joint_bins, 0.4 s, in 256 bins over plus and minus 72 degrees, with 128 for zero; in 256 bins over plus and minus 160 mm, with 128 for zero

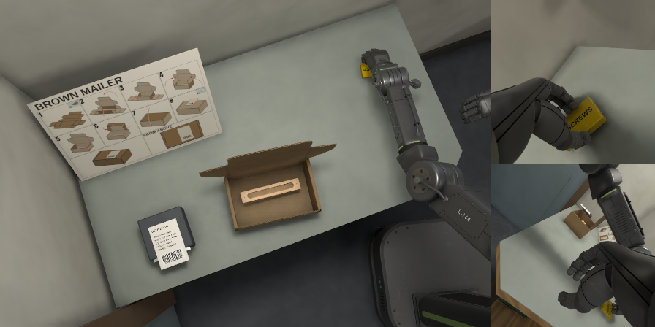R joints 71 12 -105 71 130 -38 -76, 454 103 874, -4 20 -98, -27 94 20, 27, tips 13 20 104, 17 59 105, 4 59 105, -10 59 102, -23 61 92. L joints 38 19 -20 41 33 -36 -8, 650 308 771, 4 0 -100, -100 5 -4, 36, tips 13 -15 104, 17 -63 105, 3 -65 105, -11 -60 102, -23 -60 92. Torso joints 800. Base. Camera 154 739 2092, 18 -2 -98, -9 -100 1

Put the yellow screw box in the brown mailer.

128 128 128 129 128 128 128 84 128 128 128 128 128 128 128 128 128 128 128 128 128 128 128 117 134 130 149 125 121 136 67 129 125 127 128 130 128 128 129 128 128 130 128 128 129 128 128 128 128 128
